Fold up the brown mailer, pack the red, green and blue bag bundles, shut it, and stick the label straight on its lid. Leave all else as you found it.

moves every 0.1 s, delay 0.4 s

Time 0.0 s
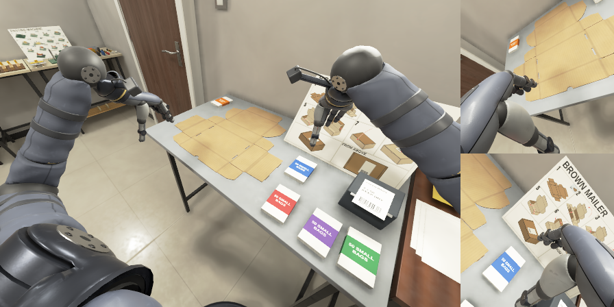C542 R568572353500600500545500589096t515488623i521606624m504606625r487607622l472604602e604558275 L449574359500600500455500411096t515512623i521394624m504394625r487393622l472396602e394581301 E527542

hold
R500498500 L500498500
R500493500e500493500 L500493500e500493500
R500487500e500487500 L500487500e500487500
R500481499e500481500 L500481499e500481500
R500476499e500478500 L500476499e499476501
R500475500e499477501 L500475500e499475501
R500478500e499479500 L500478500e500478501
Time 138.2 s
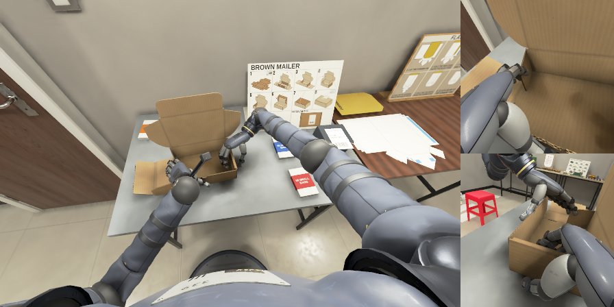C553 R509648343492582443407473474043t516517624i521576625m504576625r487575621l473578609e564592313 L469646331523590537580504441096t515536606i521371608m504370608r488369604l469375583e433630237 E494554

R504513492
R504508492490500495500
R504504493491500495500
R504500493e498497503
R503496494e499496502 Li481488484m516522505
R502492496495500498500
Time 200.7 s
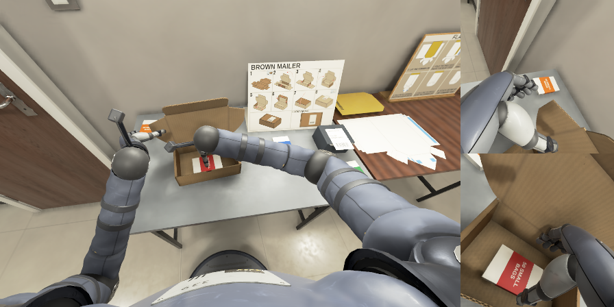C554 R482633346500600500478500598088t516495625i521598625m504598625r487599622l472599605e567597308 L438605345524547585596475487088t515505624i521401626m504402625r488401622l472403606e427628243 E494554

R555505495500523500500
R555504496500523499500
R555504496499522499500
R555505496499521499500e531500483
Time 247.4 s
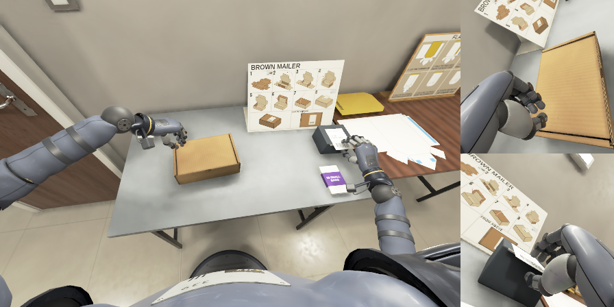C554 R622637357493557582495418557026t515527624i521567625m504567625r487568621l473570609e601622231 L458623347506600505426507433006t516464623i521443624m504443624r488441622l472439609e384577270 E494554

Lt499504502i500497501m500498501
hold
hold
Rt500504500i500496500m500496500r500496500l500496500
Ri500495500m500495500r500495500l500495500
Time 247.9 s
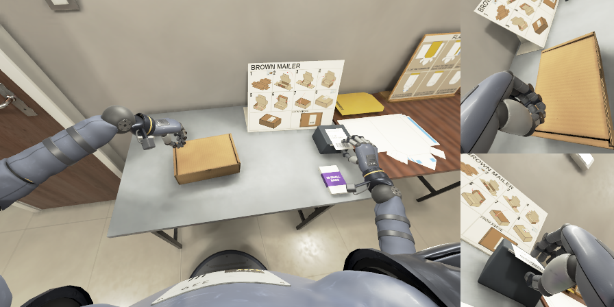C554 R622637357493557582495418557026t515527624i521567625m504567625r487568621l473570609e601622231 L458623347506600505426507433000t516457621i521446624m504445624r488441622l472439609e385577270 E494554

Rt500504500i500495500r500495500l500495500
Rt500504500i500495500m500495500r500495500l500495500
Ri500495500m500495500r500495500l500495500
Rt500504500i500495500m500495500r500495500l500495500
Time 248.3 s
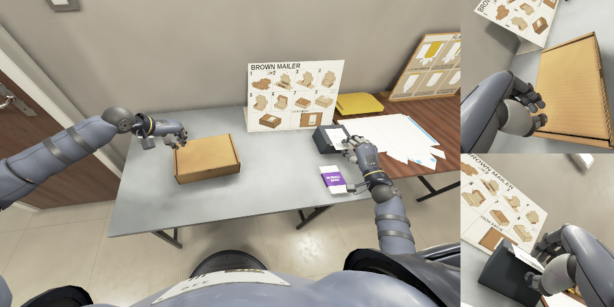C554 R622637357493557582495418557025t515527624i521566625m504567625r487567621l473569609e601622231 L458623347506600505426507433007t515464624i521442625m504441625r488441622l472439609e385577270 E494554

Rt500504500i500495500m500495500r500495500l500495500
Rt500504500i500494500m500495500r500495500l500495500
Rt499504500i500494500m500495500r500495500l500495500
Rt500501500i500498500m500499500r500495500l500494500
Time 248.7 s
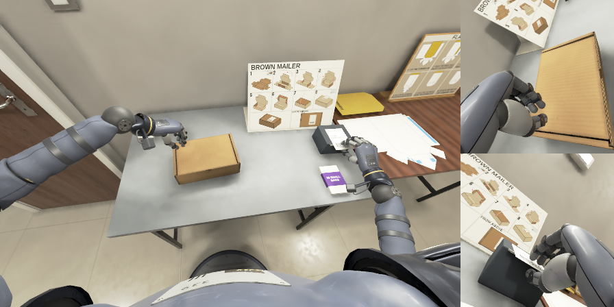C554 R622637357493557582495418557013t515532624i521560626m504560625r487560622l473562609e601622231 L458623347506600505426507433007t515464624i521442625m504441625r488441622l472439609e385577270 E494554

Rt500507498i499496498m500498499r500495500l500495500
R500501500t501513495i499493496m500497497
Rt502517493i499491495m500495497r501497499
Ri499492497r501496498
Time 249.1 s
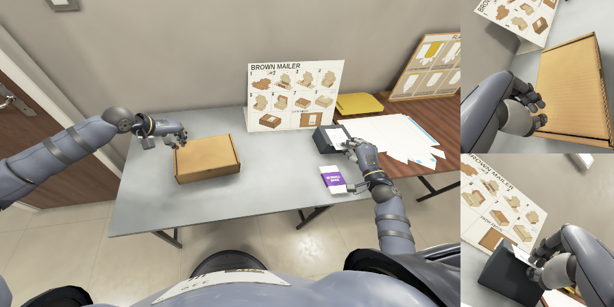C554 R622637357493557582495418557005t515535625i521555626m504555626r487554622l472556609e601622231 L458623347506600505426507433007t515464624i521442625m504441625r488441622l472439609e385577270 E494554

Rt502512496i499491497m500495498r501494497l500499500
Rr501495498
hold
Rr501495498
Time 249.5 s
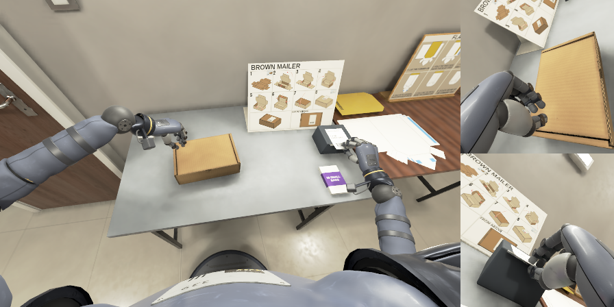C554 R622636357493557582495418556000t515540623i521553625m504554625r487552622l472551609e601622232 L459623347506600505426507433007t515464624i521442625m504441625r488441622l472439609e385577270 E494554

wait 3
R500500499
R500497498
R500496497
R500494495
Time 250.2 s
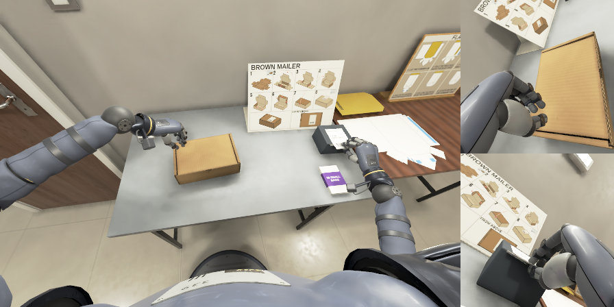C554 R622636357493557582494418556000t515540623i520553625m504554625r487551622l472550609e601622232 L459623347506600505426507433007t515464624i521442625m504441625r488441622l472439609e385577270 E494554

R501493493
R501492493
R501486491499501500500 L501500500
R502478489498501500500 L500501501
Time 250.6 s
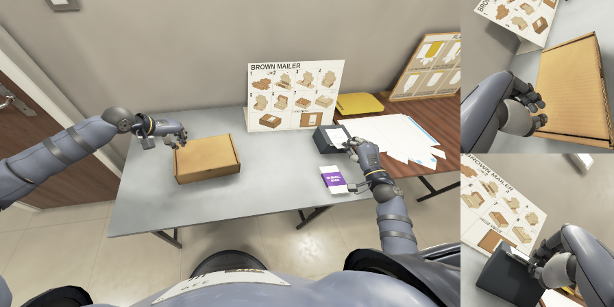C554 R622635357493557582495418557000t515540623i520552625m504553624r487551622l472550609e602621230 L458623347505600504426507433007t515464624i521442625m504441625r488441622l472439609e384577270 E494554

R502474486495500500500t501511496i500491497m500498500r500500501l500499500e537468476
R502472485492500500500
R501472487489500499500 L500499499
R501472490488500499500t501512495m501496498r500499499
